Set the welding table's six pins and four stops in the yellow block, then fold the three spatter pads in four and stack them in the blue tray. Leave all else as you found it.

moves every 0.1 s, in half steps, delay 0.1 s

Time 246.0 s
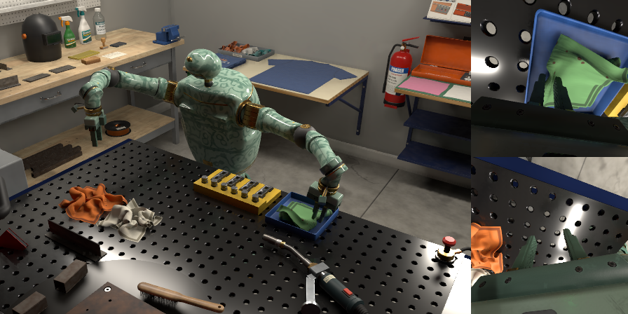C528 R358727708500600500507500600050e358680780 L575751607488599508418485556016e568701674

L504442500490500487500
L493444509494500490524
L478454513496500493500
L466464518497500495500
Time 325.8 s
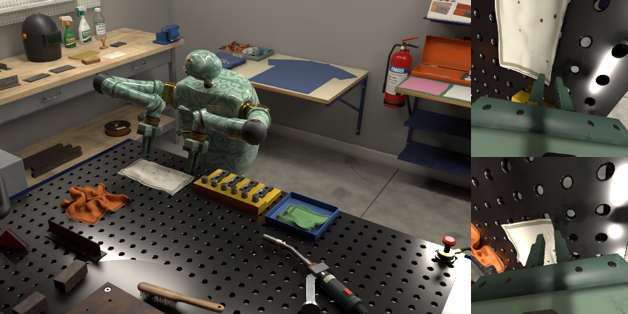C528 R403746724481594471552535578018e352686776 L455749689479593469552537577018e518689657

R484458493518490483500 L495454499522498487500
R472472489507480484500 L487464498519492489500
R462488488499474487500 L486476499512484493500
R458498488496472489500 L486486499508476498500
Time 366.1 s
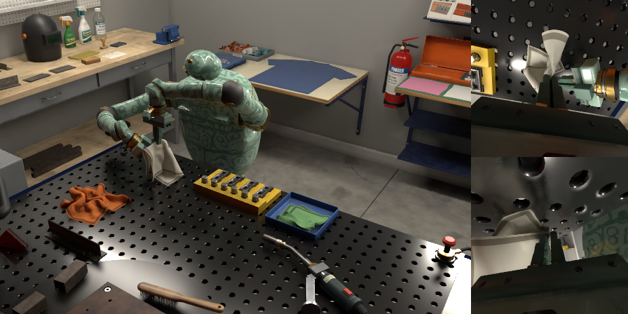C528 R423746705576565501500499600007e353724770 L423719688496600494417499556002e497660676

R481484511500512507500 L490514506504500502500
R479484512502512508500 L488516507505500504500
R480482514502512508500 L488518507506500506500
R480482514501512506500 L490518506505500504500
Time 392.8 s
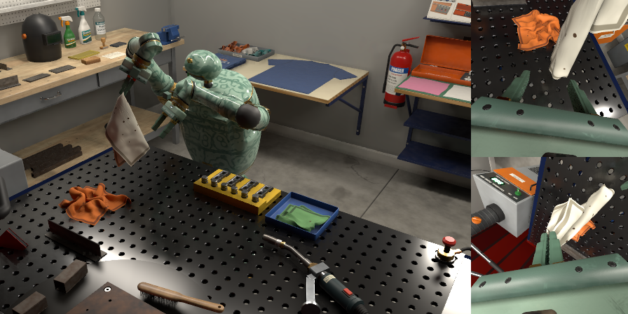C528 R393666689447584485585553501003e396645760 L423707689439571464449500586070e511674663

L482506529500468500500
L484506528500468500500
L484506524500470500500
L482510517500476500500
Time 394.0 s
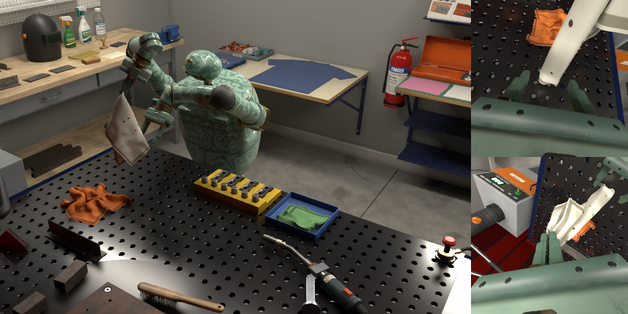C528 R393666689447584485585553501003e396645760 L411718691458571443420500560070e488665677

L488520484
L490514487
L493510492
L498506497
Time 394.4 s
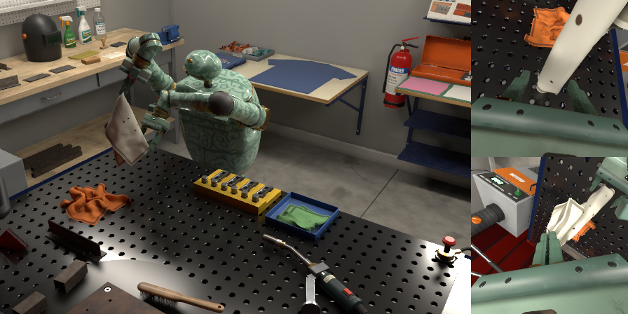C528 R393666689447584485585553501003e396645760 L408723688458571443420500560070e487669675

hold
hold
hold
L501498502500500500460
L500498500500500500460
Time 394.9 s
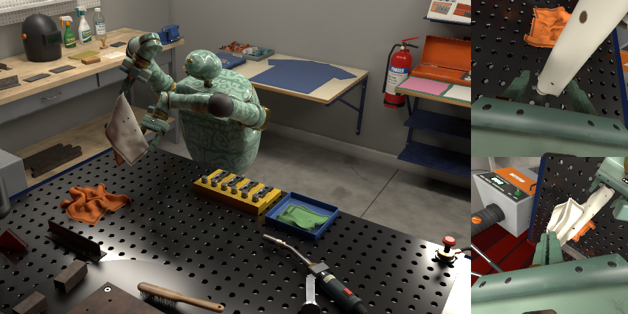C528 R393666689447584485585553501003e396645760 L408724687458571443420500560070e487670674

L500498500500500500460
L501500502500500500490
L501500502500500500491
L501498502500500500490
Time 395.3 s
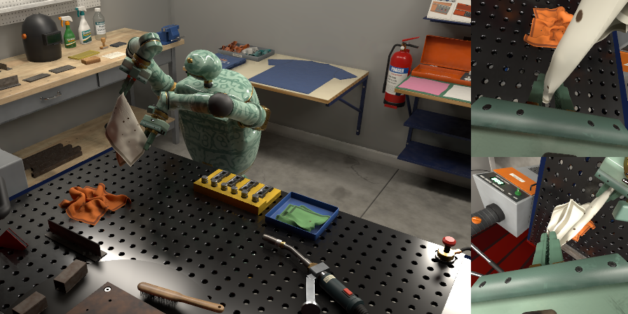C528 R393666689447584485585553501003e396645760 L408724687458571443420500560020e487670674

L501498502500500500493
L501498502500500500495
hold
hold
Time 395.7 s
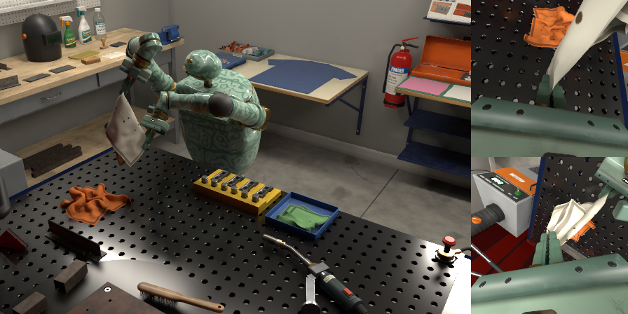C528 R393666689447584485585553501003e396645760 L408723687458571444420500560003e487670674

hold
hold
hold
hold
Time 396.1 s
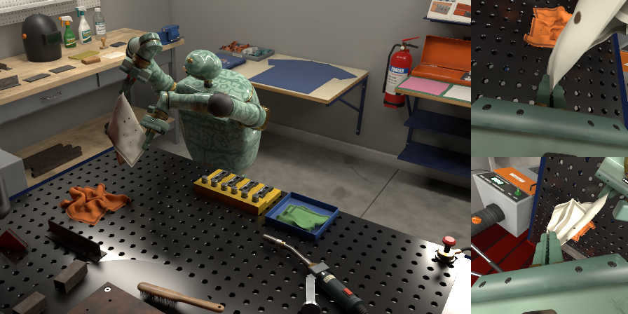C528 R393666689447584485585553501003e396645760 L408723687458571444420500560003e487670674

hold
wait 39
R498500501502496499500 L502498496499504498500
R497502502502492496500 L506496494500508496500
R496506500502490496500 L510494489500512493500
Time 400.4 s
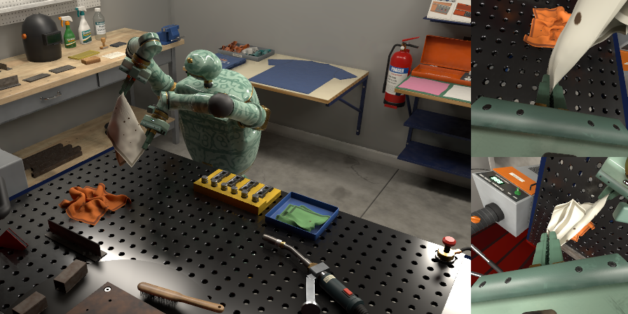C528 R393666689448584485585553503003e396645760 L408723687457571444421501562003e487670674

R494508501504486495500 L512492486498516489500
R491508501507482496500 L515488482497520488500
R489510502507480496500 L517488481499522487500
R489510502506480494500 L517490481499522487500
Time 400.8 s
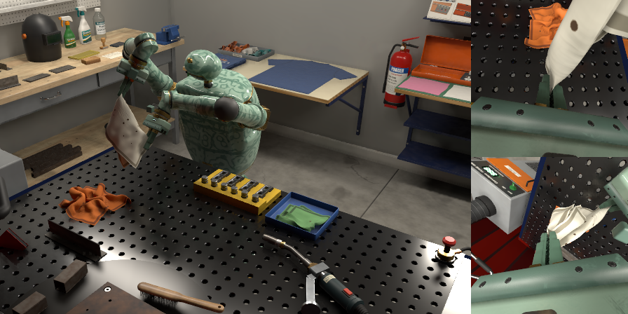C528 R391668689453586482585550515003e392647761 L411722683456574449430508571003e492672670

R489510502506482494500 L517490481499520487500
R489510502506482494500e475514501 L517488481498520485500
R492510502506480494500 L517488481498522485500
R492512502506480494500 L517490481499522487500
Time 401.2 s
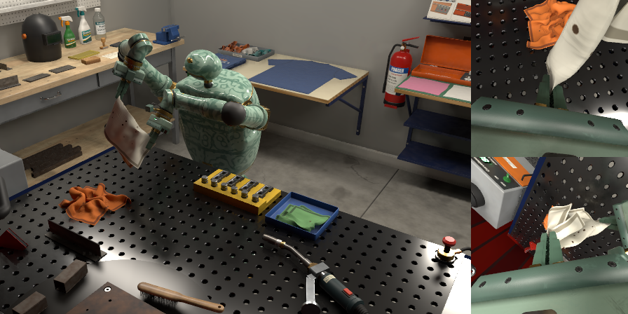C528 R389670689459589480584545529003e387649762 L414719679457578455444515581003e499675666

R494512501506480494500 L517488481499522487500
R494512501508482493500 L518488480498522485500
R494514501506482494500 L518488480498522485500
R491520501504484495500 L517490481499522487500
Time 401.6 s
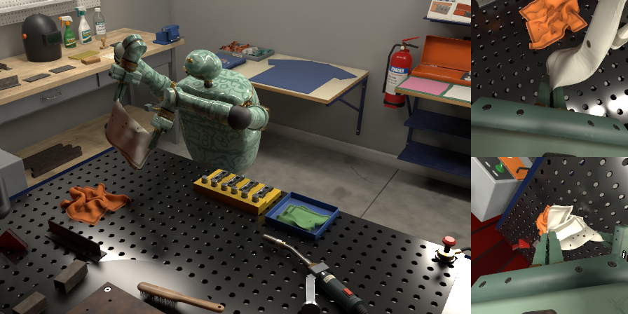C528 R387673689466592479581540543003e382651763 L418717674459583462460521589003e504678663

R491524501505486497500 L517488481499520487500
R493526500505488497500 L515488479498520485500
R496528500504488495500 L515488479498522485500
R497528499502488496500 L513490483499522487500
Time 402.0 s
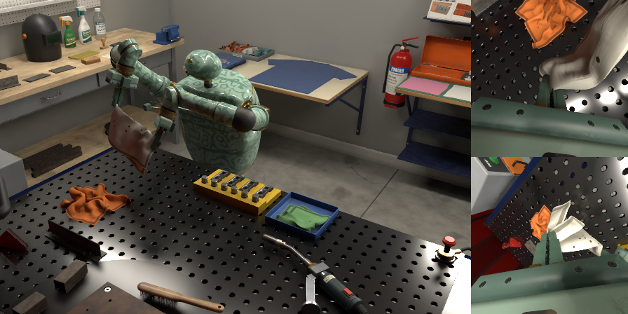C528 R385679689471593479577536553003e378655764 L421715670462587468477525594003e508679661

R495528499503488498500 L511492484499522487500
R495528499505490497500 L511490484498522485500
R497528499504490495500 L511490484498522485500
R497528499502488496500 L510490485499522487500
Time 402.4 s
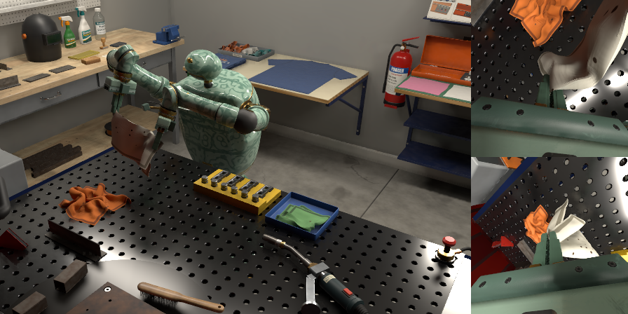C528 R384685688475595479573532560003e374658763 L424713666467590473496527596003e509680660

R497528499503488498500 L510492485499520487500
R497528499503488498500 L511490484496520486500
R496528500504488495500 L510490482496522486500
R496528500504488495500 L509490483499522487500
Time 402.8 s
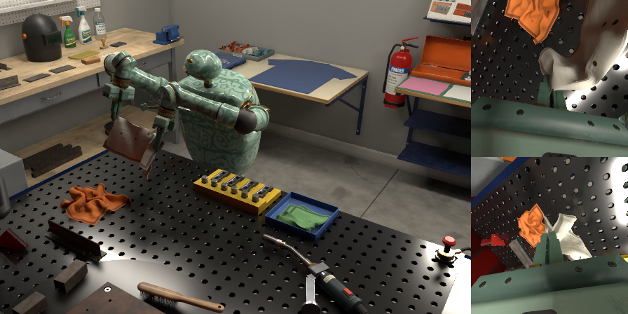C528 R383691688479596480568529567003e371662763 L426712662472593477514528595003e509680660

R496528498503490498500 L509492483499522487500
R496528498503490498500 L510490485498522485500
R496528500502488496500 L510490485498522485500
R497528502504488495500 L509490483498522485500
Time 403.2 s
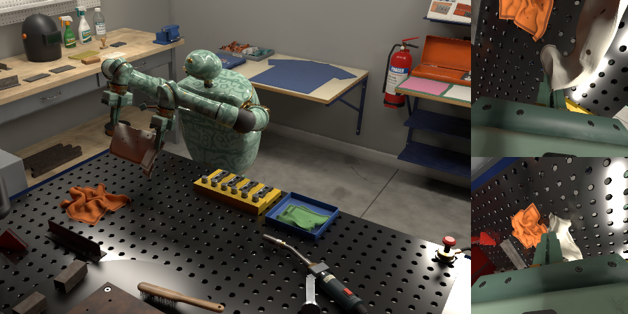C528 R382698687483597481563526574003e368666763 L428710659479596481533526591003e508680661

R497528499505488497500 L509490483499520487500
R497526499503490498500 L510490482497518488500
R497522499502492496500 L510492485498518489500
R497516502501492497500 L507494491499514491500
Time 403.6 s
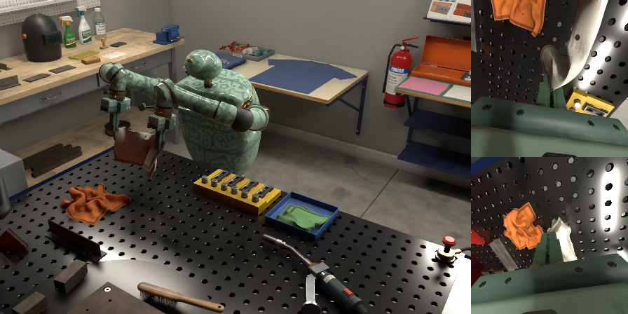C528 R381704687487598482557522579003e365670763 L430708655485597482548523585003e506679662

R498512501502494499500 L505496492499510494500
L502496496
L503498501499502498500
L501498502
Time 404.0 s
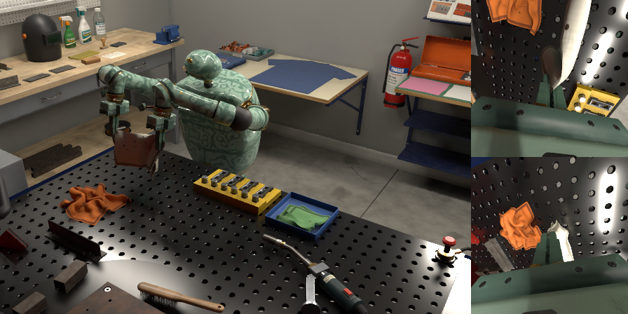C528 R381706687488598483555521581003e364671763 L430707653488598483554521581003e505679662

hold
hold
hold
hold
